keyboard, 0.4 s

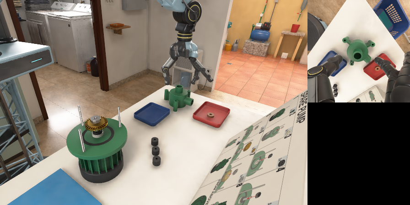R 133 345 789, 2 100 0, 99 -2 10, 95, tips 0 -60 176, 30 125 157, 0 58 178, -30 125 157. Base. Camera 467, 2 51 86, 100 -3 0

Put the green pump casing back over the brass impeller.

> f39 q1
